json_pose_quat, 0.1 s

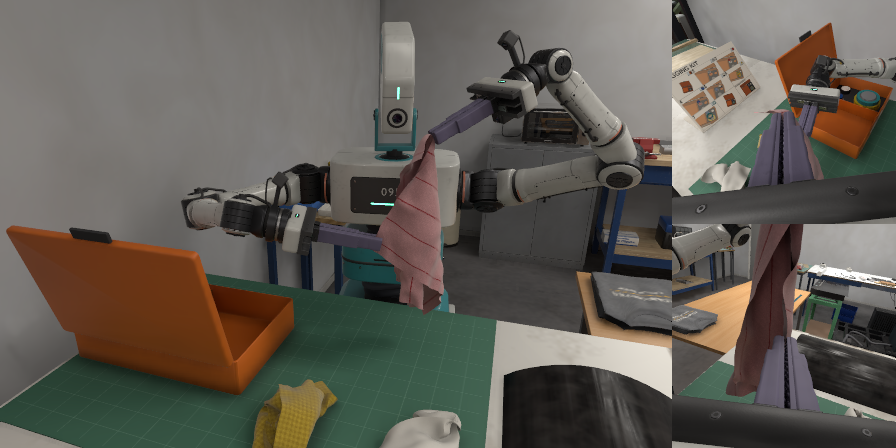R 472 -1 281, -16 97 -20, 99 16 -1, 2. L 430 105 477, 48 -76 -42, -84 -54 2, 2. Base. Camera 1317 96 629, -92 -19 -34, -19 98 -1
{"right": {"position": [0.472, -0.001, 0.281], "rotation": [0.485, -0.504, -0.587, -0.408], "gripper": 0.002}, "left": {"position": [0.430, 0.105, 0.477], "rotation": [0.263, 0.744, -0.399, 0.467], "gripper": 0.002}, "base": [0.000, 0.000, 0.000]}

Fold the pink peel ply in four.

{"right": {"position": [0.474, -0.011, 0.289], "rotation": [0.444, -0.540, -0.598, -0.392], "gripper": 0.000}, "left": {"position": [0.438, 0.112, 0.468], "rotation": [0.229, 0.774, -0.375, 0.456], "gripper": 0.005}}
